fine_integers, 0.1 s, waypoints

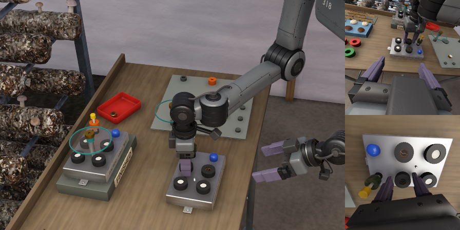R 430 -163 59, 0 0 -100, 37 93 0, 51. L 278 12 162, 66 -56 -50, -64 -77 0, 94. Base. Camera 798 893 1111, -24 -75 -61, -94 33 -5
42996,-16298,5858,-5999,-30838,-53,5138,27764,1158,16176,23118,-8392,13336,9400,0,0,0

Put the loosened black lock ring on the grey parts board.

42966,-16373,5867,-18347,-25523,-74,5138,27693,1101,16247,23116,-8391,13331,9400,17,-24,7
